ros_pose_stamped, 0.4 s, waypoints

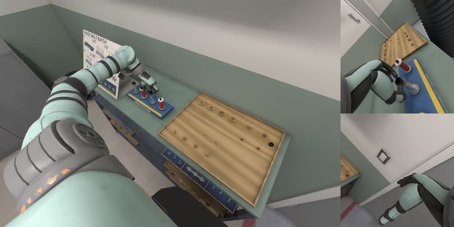R 407 -351 507, 0 0 -100, 100 0 0, 81, tips 13 -10 103, 18 89 104, 3 90 105. L 430 497 95, -1 0 -100, -31 95 1, 12, tips 14 -22 90, 14 -57 92, 6 -36 61. Base. Head 40 47. Camera 100 52 582, 45 44 -78, 64 -76 -6
right_pose: {position: {x: 0.4067, y: -0.3507, z: 0.5069}, orientation: {x: -0.707, y: -0.707, z: 0.001, w: 0.002}}
right_gripper: {position: 0.0806}
right_thumb: {thumb_x: 0.0126, thumb_y: -0.0104, thumb_z: 0.1033}
right_index: {index_x: 0.0178, index_y: 0.0890, index_z: 0.1043}
right_middle: {middle_x: 0.0034, middle_y: 0.0896, middle_z: 0.1053}
left_pose: {position: {x: 0.4303, y: 0.4970, z: 0.0951}, orientation: {x: 0.156, y: -0.988, z: -0.003, w: 0.006}}
left_gripper: {position: 0.0123}
left_thumb: {thumb_x: 0.0141, thumb_y: -0.0219, thumb_z: 0.0903}
left_index: {index_x: 0.0142, index_y: -0.0573, index_z: 0.0921}
left_middle: {middle_x: 0.0056, middle_y: -0.0363, middle_z: 0.0610}
base: {forward: 0.0000, left: 0.0000, turn_left: 0.000}
head: {pan: 0.701, tilt: 0.819}

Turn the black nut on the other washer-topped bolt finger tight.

right_pose: {position: {x: 0.4048, y: -0.3501, z: 0.5077}, orientation: {x: -0.707, y: -0.707, z: 0.001, w: 0.001}}
left_pose: {position: {x: 0.4295, y: 0.4995, z: 0.0953}, orientation: {x: 0.565, y: -0.825, z: -0.001, w: 0.001}}
left_gripper: {position: 0.0121}
left_thumb: {thumb_x: 0.0140, thumb_y: -0.0220, thumb_z: 0.0903}
left_middle: {middle_x: 0.0056, middle_y: -0.0365, middle_z: 0.0615}
base: {forward: 0.0001, left: -0.0002, turn_left: 0.000}
